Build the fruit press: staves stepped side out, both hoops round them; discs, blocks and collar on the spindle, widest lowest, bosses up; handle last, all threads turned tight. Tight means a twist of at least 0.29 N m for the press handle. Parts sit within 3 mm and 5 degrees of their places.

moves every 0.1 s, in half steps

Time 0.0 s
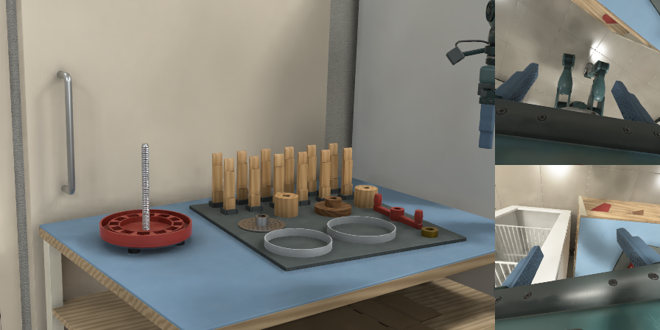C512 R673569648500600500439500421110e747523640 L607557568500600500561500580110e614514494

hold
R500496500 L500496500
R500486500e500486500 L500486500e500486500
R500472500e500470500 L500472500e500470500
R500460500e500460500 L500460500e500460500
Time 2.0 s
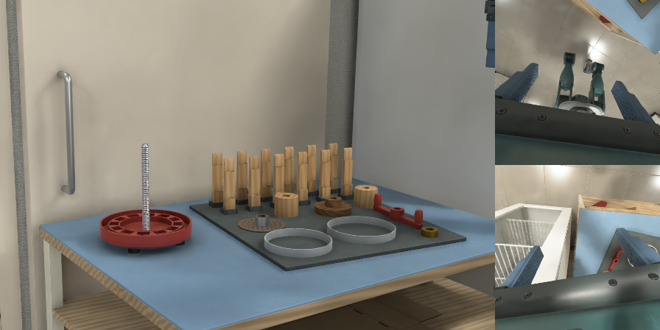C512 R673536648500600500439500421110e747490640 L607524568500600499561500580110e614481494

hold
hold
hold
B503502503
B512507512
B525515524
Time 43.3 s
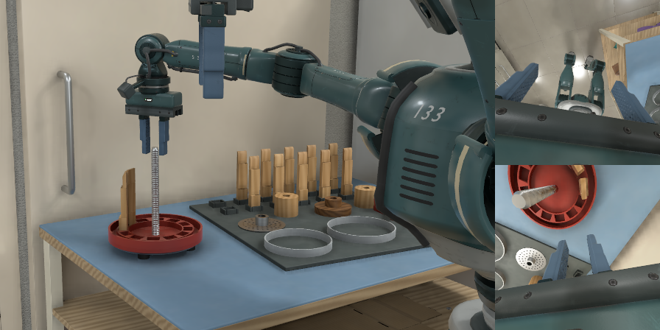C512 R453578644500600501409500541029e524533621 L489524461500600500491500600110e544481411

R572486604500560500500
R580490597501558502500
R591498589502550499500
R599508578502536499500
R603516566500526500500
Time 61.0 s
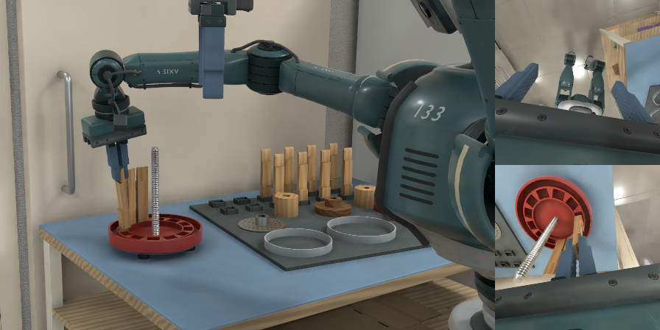C512 R439584608506598519416515449006e510530608 L489524461500600500491500600110e544481411

R502514503
R501512502
R502510499
R502508499
R500506496
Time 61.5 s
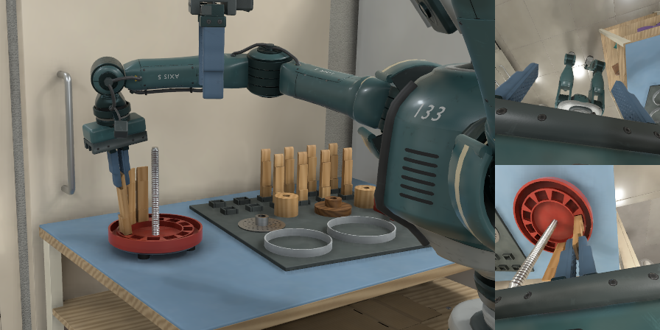C512 R439587608507598517415515449006e510531609 L489524461500600500491500600110e544481411

R499504494498500501500
R502504503489500504500
R507504517479500507500
R510508522475500509500
R510510522479500507500
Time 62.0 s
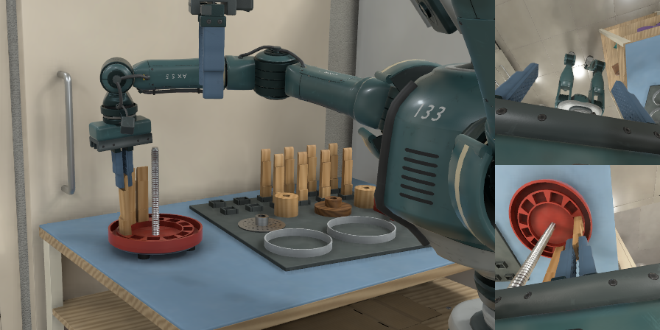C512 R440589611502600505415504448006e514533613 L489524461500600500491500600110e544481411

R506508515486500503500
R502506508
hold
R501502502
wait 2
R500502500500500500520
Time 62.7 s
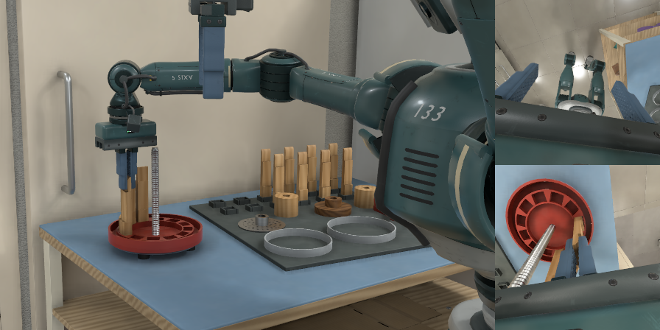C512 R441590613500600499415499448006e516534615 L489524461500600500491500600110e544481411

hold
hold
hold
hold
hold
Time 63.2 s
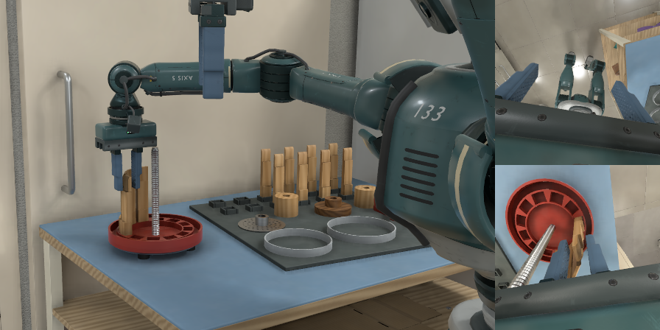C512 R441590613500600499415499448026e516535615 L489524461500600500491500600110e544481411

R500486500
R500462500
R502454508500514500503
R504466519500538500500
R506480531501560502500
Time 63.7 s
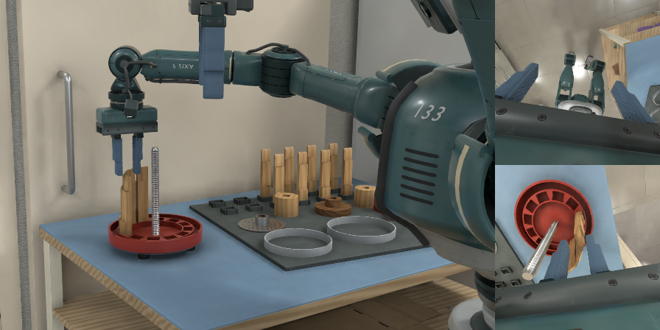C512 R442583615500600499409499459026e517532615 L489524461500600500491500600110e544481411

R505488538501572502500
R507490542500580500500
R507492542500584500500
R507492542503582501500
R509492541503582501500
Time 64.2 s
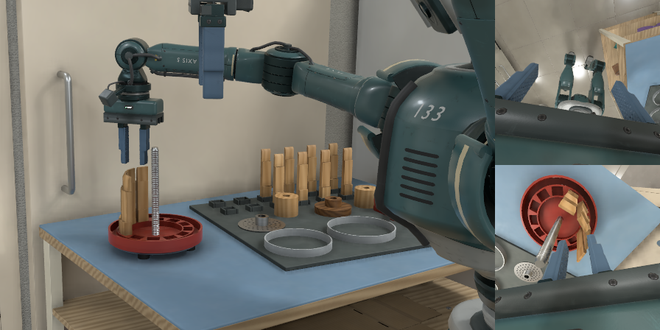C512 R443580626499600500405499532029e518532616 L489524461500600500491500600110e544481411

R509492541501582502500e501490502
R507492542501580502500
R507492542500582500500
R509494541500582500500
R507492542501582502500
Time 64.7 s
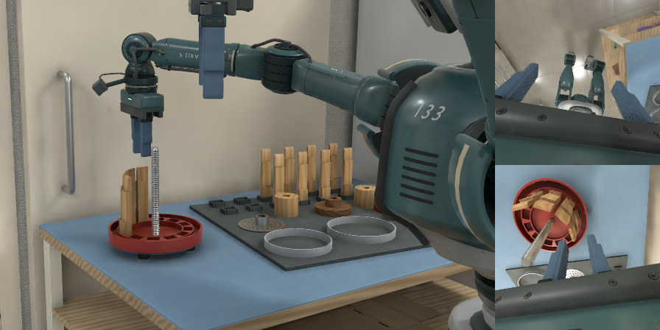C512 R446578637499600500455500589029e517530616 L489524461500600500491500600110e544481411

R507492542503580501500
R509492541502582499500
R510494538500584500500
R513494536501582502500
R518496536503582501500
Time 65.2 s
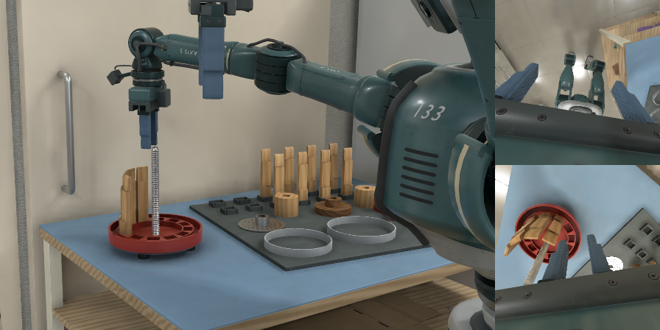C512 R448576648500600500531500595029e514530613 L489524461500600500491500600110e544481411

R528498537503576501500
R541500544501568502500
R561502551501566502500
R580506553500574500500
R594510553500580500500
